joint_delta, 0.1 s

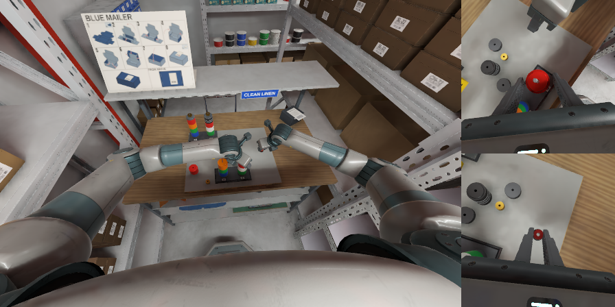R joints 43 41 -63 99 -141 68 41, 660 -237 88, 42 9 -90, 22 -98 0, 20. L joints 56 13 -85 104 -140 76 44, 546 -108 135, 29 -30 -91, -71 -70 0, 66. Torso joints 923. Base. Head -5 54. Camera 129 -8 798, 58 -5 -81, -9 -100 0

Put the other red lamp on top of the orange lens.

R523496494565518554505495 L499507500514498505505500 B500500500
